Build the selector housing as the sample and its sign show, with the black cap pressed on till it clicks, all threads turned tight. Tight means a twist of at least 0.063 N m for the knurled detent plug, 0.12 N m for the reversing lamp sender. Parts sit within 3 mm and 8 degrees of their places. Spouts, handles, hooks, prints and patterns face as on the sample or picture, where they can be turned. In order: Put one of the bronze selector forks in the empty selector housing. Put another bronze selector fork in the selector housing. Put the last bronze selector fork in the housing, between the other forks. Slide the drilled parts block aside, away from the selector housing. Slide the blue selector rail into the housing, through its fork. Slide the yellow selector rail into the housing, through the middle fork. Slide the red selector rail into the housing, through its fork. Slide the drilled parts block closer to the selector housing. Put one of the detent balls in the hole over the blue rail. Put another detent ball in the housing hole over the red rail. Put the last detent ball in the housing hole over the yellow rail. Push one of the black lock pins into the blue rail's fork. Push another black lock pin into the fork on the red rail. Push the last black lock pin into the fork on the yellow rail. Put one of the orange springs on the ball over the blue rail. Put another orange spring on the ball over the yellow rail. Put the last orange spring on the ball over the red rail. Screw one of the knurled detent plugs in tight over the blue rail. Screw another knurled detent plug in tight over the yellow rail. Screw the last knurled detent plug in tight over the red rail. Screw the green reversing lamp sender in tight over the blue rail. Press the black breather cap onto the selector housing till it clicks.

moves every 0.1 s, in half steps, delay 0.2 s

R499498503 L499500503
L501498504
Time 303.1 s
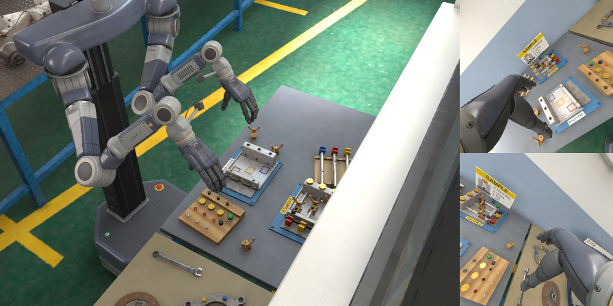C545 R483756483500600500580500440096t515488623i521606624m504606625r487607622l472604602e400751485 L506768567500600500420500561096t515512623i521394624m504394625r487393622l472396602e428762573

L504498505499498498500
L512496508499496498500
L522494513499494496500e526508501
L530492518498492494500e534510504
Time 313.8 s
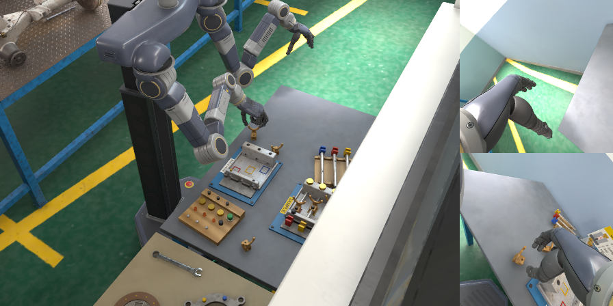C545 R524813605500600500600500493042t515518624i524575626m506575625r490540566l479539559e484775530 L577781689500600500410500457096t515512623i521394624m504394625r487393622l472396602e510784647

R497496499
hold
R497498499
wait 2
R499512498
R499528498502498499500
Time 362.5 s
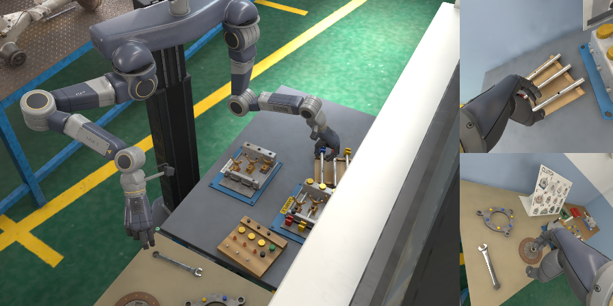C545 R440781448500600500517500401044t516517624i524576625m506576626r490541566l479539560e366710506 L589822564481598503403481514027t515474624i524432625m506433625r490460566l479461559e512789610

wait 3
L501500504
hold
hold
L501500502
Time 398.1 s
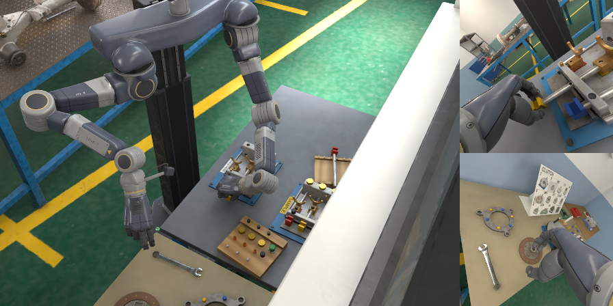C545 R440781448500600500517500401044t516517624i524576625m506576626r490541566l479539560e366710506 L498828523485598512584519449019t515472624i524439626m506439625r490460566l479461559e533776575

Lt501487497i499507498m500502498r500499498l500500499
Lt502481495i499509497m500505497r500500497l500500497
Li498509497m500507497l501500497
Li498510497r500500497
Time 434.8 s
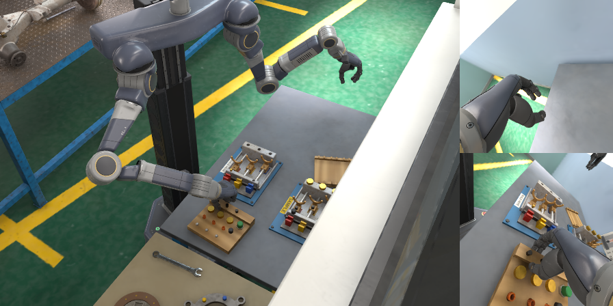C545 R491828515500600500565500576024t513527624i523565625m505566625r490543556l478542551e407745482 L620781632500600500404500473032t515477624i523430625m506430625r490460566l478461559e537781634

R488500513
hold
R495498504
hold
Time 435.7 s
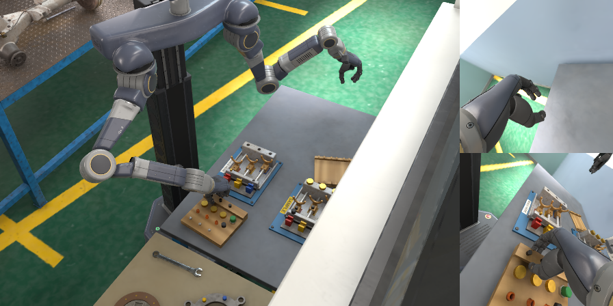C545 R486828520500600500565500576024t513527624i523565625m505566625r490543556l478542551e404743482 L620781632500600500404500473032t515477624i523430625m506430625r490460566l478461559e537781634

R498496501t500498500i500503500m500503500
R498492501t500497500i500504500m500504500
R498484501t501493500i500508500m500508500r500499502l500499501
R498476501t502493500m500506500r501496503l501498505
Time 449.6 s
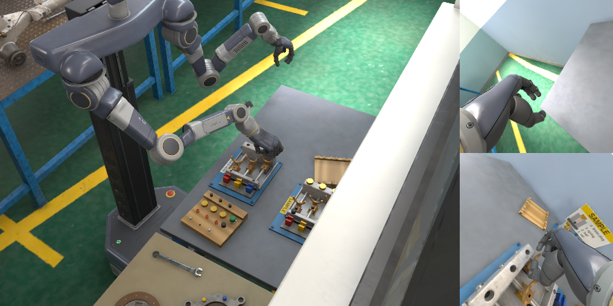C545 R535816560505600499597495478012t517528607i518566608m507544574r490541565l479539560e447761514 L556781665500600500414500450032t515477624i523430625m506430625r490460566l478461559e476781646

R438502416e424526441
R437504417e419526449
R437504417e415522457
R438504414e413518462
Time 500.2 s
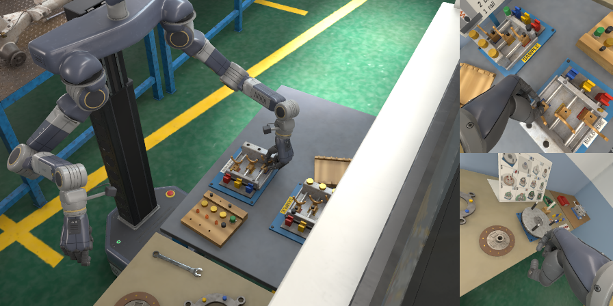C545 R400781431500600500508500400011t518529606i518565608m506543574r490540566l479539559e341759504 L536821554449584520449452572002t515466624i516442626m507457574r490460566l479461560e505771627

Lt500494498i501508497m500500499r500500499l500500499
Lt501489496i502512495m500500497r500500497l500500497
Lt501488496i502514495
L499498503499500498500t501488496i502514495m500500497r500500497l501500497
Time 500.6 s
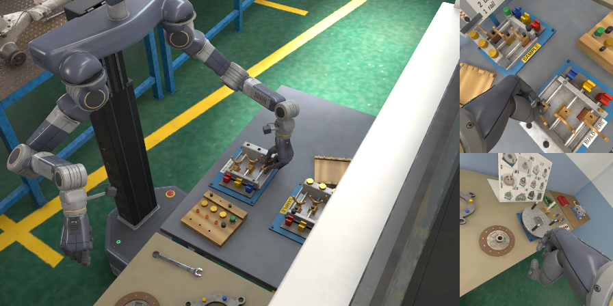C545 R400781431500600500508500400011t518529606i518565608m506543574r490540566l479539559e341760504 L536821554449584520449452572000t515466624i516444626m507457574r490460565l479460559e505771627

L499496503498500494500m500500497r500500497
L495496504496500489500m500500497r500500497l500500498
L493494505493500481500m500500497r500500497l500500498
L491492505491500476500
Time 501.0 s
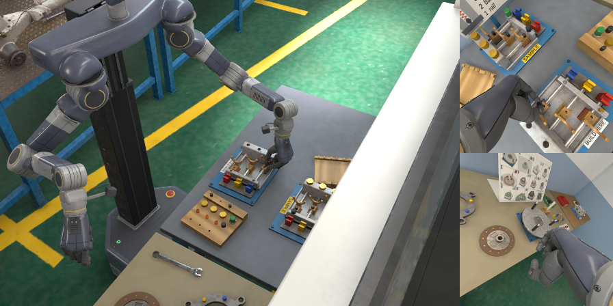C545 R400781431500600500508500400011t518529606i518565608m506543574r490540566l479539559e341760504 L536821555452585519448454572000t515465624i516444626m507457569r490460561l479460556e504772627

L489492506488500475500m500500497r500499497l500499498e459522526
L489494506488500475500e456522525
L487494505490500474500i503515495m500500497l500499498
L487494505489500472500r499499499
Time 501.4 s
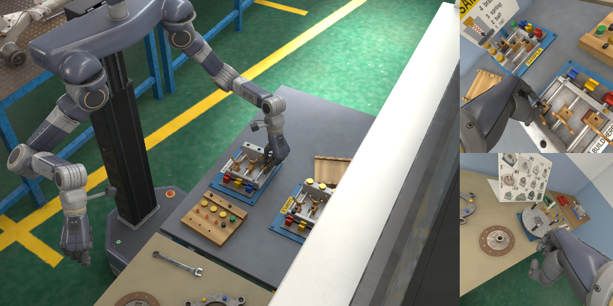C545 R400781431500600500508500400011t518529606i518565608m506543574r490540566l479539559e341759504 L535820555468594513441470575000t515464624i516444626m507456566r491460558l479460553e496776632

L486496508487500471500
L486496508487500471500i502515494m500499499r499499499l500499499
L488498507492500478500
L493498503494500483500
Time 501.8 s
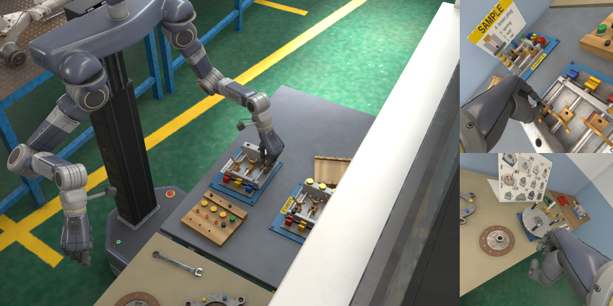C545 R400781431500600500508500400011t518529606i518565608m506543574r490540566l479539559e341759504 L534819556489599504437490577000t515464624i517444626m507456564r490459557l478459552e481783636

L496498501496500491500t502488496m500499499r500498499
L499498503499500496500
L499498503
hold
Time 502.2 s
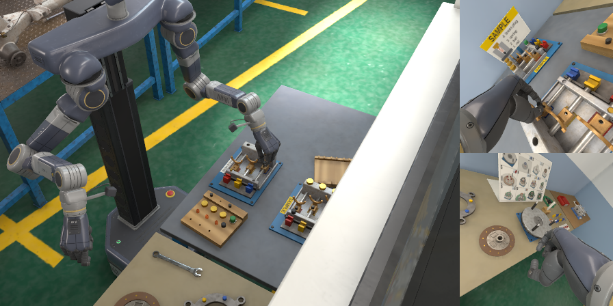C545 R400781431500600500508500400011t518529606i518565608m506543574r490540566l479539559e341759504 L533819556500600500436500577000t515465624i517444626m507455563r490457556l478458551e467787633

hold
L498500505493496498500
L498500507487490494500e428512461
L500498504490492495500
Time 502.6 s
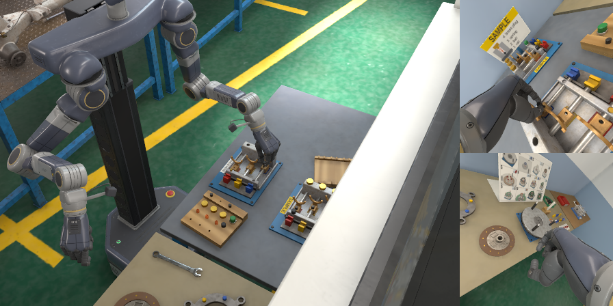C545 R400781431500600500508500400011t518529606i518565608m506543574r490540566l479539559e341759504 L533819556500600499436501577000t515465624i517444626m507455562r490457556l478458551e467787633

Lt503488497i501514495e488502496
L499502503e508498514
Le511498517
L500502504
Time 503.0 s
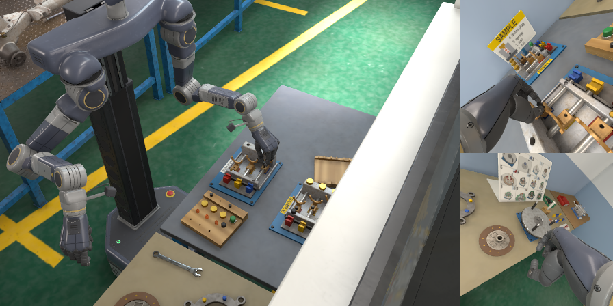C545 R400781431500600500508500400011t518529606i518565608m506543574r490540566l479539559e341759504 L533819556503600493433507574001t515465624i516445626m507455562r490457556l478458551e457789628

hold
hold
Lt504480492i504521491m500501501r500501501
Lt505471487i506529485
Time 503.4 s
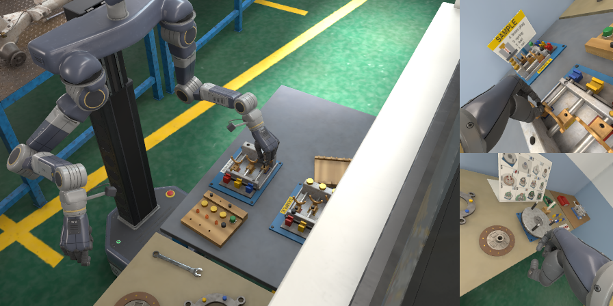C545 R400781431500600500508500400011t518529606i518565608m506543574r490540566l479539559e341760504 L533819556503600493433507574001t515465624i516444626m507455562r490457556l478458551e459788630

L501504502t505470486i506530484e502498506
L501508502i507531483r500499500e507498512
L499512503m500499500e508498516
L499516503e509496518
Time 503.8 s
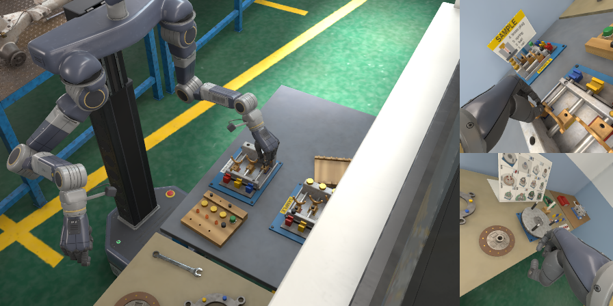C545 R400781431500600500508500400011t518529606i518565608m506543574r490540566l479539559e341759504 L533820556503600493433507574000t516464624i516445626m507456563r490458556l478458551e459788631

L501516502e508496514
L501516502e503498507
L499514503500500500500e499500503
L499510503e499500503
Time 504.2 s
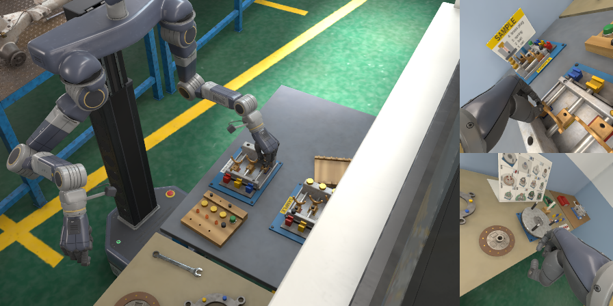C545 R400781431500600500508500400011t518529606i518565608m506543574r490540566l479539559e341759504 L533821556503600493433507573000t516464624i516445626m507455563r490457556l478458551e461787634

hold
hold
L501508502t505469485i507533482m500500499r500500499
L501512502
L499514503
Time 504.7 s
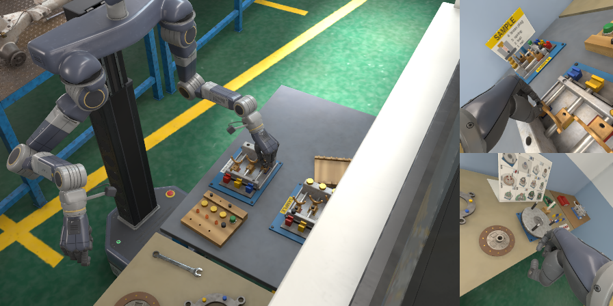C545 R400781431500600500508500400011t518529606i518565608m506543574r490540566l479539559e341759504 L533822556503600493432507573000t516464624i516445626m507455563r490457556l478458551e461787634

L499516503e506498511
L501516502e513496517
L501518502e515494516
L501520502e509496514
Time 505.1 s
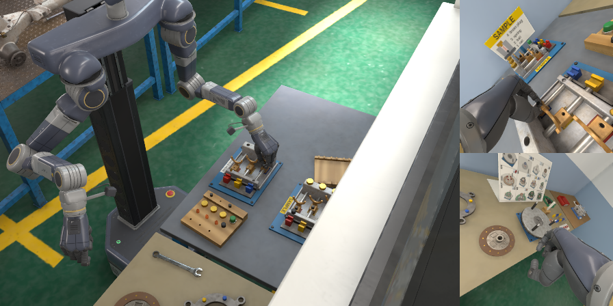C545 R400781431500600500508500400011t518529606i518565608m506543574r490540566l479539559e341759504 L533823556503600493432508573000t516464624i516445626m507455562r490457556l478458551e462787635

L503502501500500500500t503469485i507534481e500500500
L501502502
hold
hold
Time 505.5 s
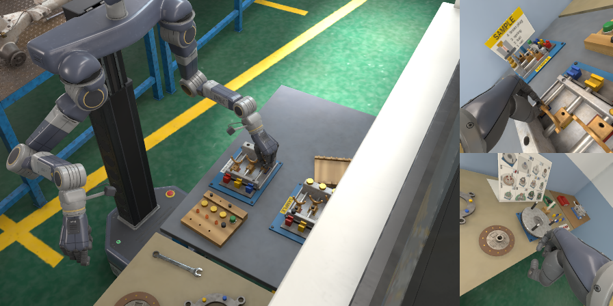C545 R400781431500600500508500400011t518529606i518565608m506543574r490540566l479539559e341759504 L533823556503600493432508573000t516463624i516444626m507455562r490457556l478458551e464786637

L501502502
hold
Lt505470486i507533482
L501500502501500502500t502485495i503517494
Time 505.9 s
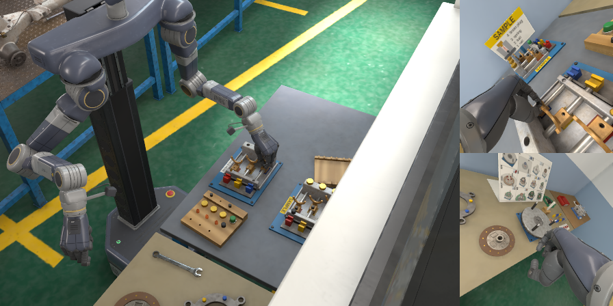C545 R400781431500600500508500400011t518529606i518565608m506543574r490540566l479539559e341759504 L533823556504600493432508573000t515463623i516444626m507455562r490457556l478458551e463786637

L499498503t500501500i500499500
L499498503t500502500i500499500
Lt500502500i499498500
L501494502502500499500t500503499i499497499
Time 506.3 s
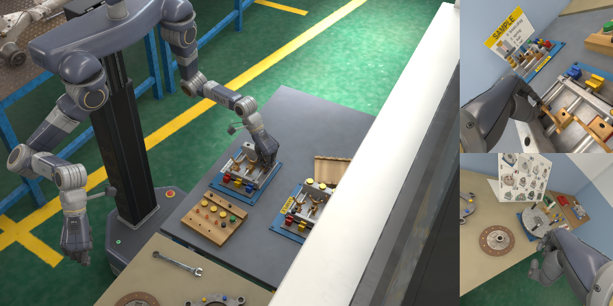C545 R400781431500600500508500400011t518529606i518565608m506543574r490540566l479539559e341759504 L533823556503600493432507573000t515464624i517443627m507455562r490457556l478458551e464786637

L501488502505500502500t500507500i499492499m500501503r500502502l500501502
L498484501508500503500t500507500i499493499m500501504r500501504l500501503
L498484501508500503500t499507501i499496500m499501508r500503504l501502506
L498488501505500502500t500503501m499500505r500501506l500501504
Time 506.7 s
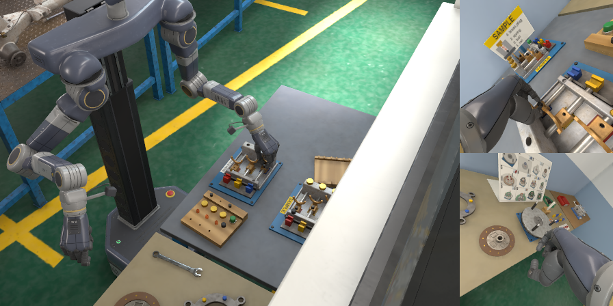C545 R400781431500600500508500400011t518529606i518565608m506543574r490540566l479539559e341759504 L533822556502600495432505573006t515468623i516439626m507455563r490457556l478458551e464787636

L499494503503500501500t500498501i500501500m500500504r500500504l500500503
Lm500500502r500500504l500500502
Li500502500m500500504r500500503l501501503
Lt500494500i501506500
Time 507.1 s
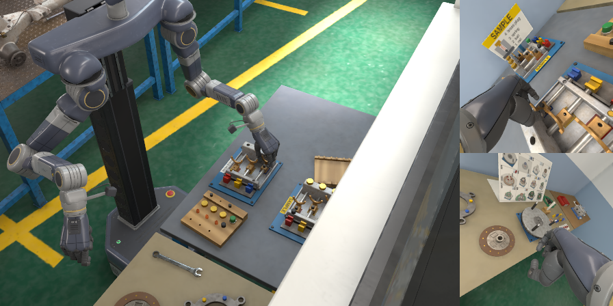C545 R400781431500600500508500400011t518529606i518565608m506543574r490540566l479539559e341759504 L532820556500600500432500574014t515474625i515435626m506456570r490459563l478460557e468786635

Lt500494500
Lt500494500i501506500m500500501
Lt500494500i500506500
Lt500494500i500506500
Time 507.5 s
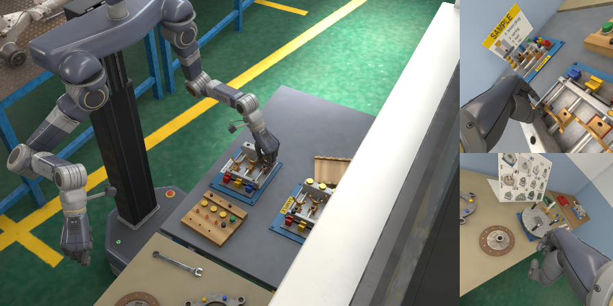C545 R400781431500600500508500400011t518529606i518565608m506543574r490540566l479539559e341759504 L532820556500600500432500574005t515468625i516440626m506456574r490460566l479461559e468786636

Lt500494500i501506500
Lt500495499
Lt500493498i501507498
Lt501488495i502513495m500500497r500500497l500500498
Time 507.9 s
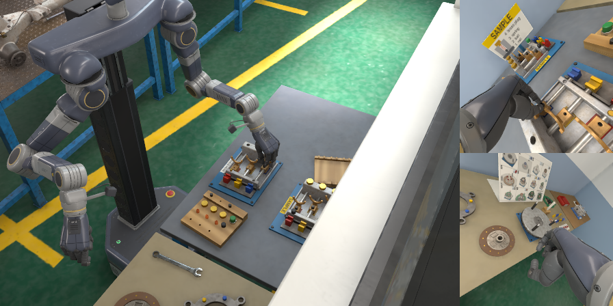C545 R400781431500600500508500400011t518529606i518565608m506543574r490540566l479539559e341759504 L532820556500600500432500574000t515461625i516446626m506456574r490459566l479461560e468786636

Lt501490496i502512496l501500497
Lt501496499i501505499m500500497r500500497
Lt500496499m500500497r500500497l501500497
Lm500500497
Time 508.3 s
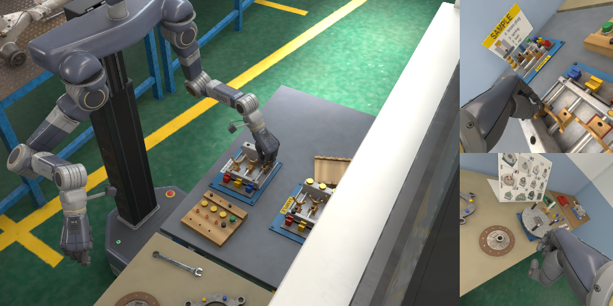C545 R400781431500600500508500400011t518529606i518565608m506543574r490540566l479539559e341759504 L532820556500600500432500574000t515459624i517449626m506456571r490460563l479461557e468786636

Lt500495498i500502499r500499499l500499499
Lm500500501r500499501l500499501
Lt500496499i500501500m500500502r500500502l500500502
Lt500496499i500499500m500500503r500500503l500500502
Li501500500m500500503l500500502
Lt500494498i500502499m500500501r499500501l500500501
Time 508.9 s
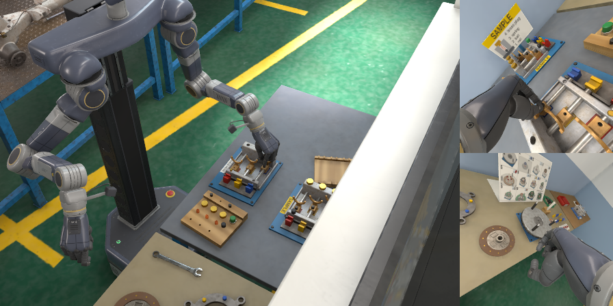C545 R400781431500600500508500400011t518529606i518565608m506543574r490540566l479539559e341759504 L532820556500600500432500574000t515461625i517450625m506456570r490459562l479460556e468786636

Lt500496499i500501500
Lt500497499i500499500
Lt500496499i500500499m500500501
Lt500494498i500503499m500500499r500500499l500500499
Lt500497499i500499500m500500499
Lm500500501r500500501l501500500
Li500499500l501500501
hold
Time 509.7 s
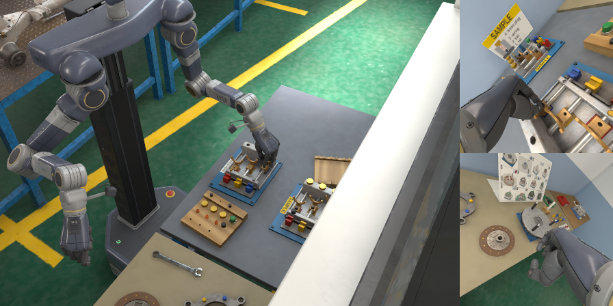C545 R400781431500600500508500400011t518529606i518565608m506543574r490540566l479539559e341759504 L532820556500600500432500574000t514461625i517450625m506456572r490459564l479460557e468786636

hold
hold
hold
Ll500500501
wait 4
Lt500497499i500498500
hold
hold
Li500499500
hold
hold
hold
Li500498500
L498506501
L498510501
L501510502
L499514503t501490497i501505498m500500499r500500499l500500499
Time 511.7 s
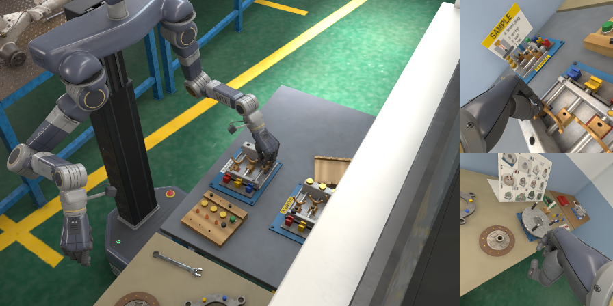C545 R400781431500600500508500400011t518529606i518565608m506543574r490540566l479539559e341759504 L532820556500600499432500574000t514461625i518450625m506456573r490459565l479460559e468786635

L499518503i501506498m500500498r500500498l500500498
L499518503t501489497m500500497r500500497
L499520503i500505498l501500498
L499524503m500500498
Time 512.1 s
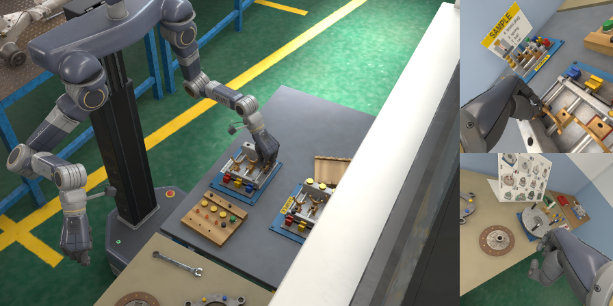C545 R400781431500600500508500400011t518529606i518565608m506543574r490540566l479539559e341759504 L532821556501600499432501573000t514462625i518451625m506456571r490459563l478460558e467786635

L501500502501500502500t502488497i500506498
hold
hold
Lt502487497i501507497m500500501
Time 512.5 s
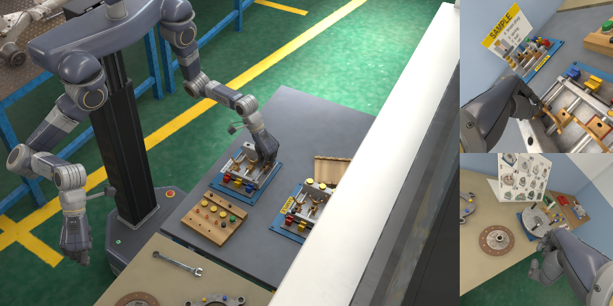C545 R400781431500600500508500400011t518529606i518565608m506543574r490540566l479539559e341759504 L532821556500600499432501574000t514461625i517451625m506456569r490459562l479460556e467786635

Li501508497m500501500
Lt502488497i501508497m500500499
L501500504502500499500m500500499
L501490504
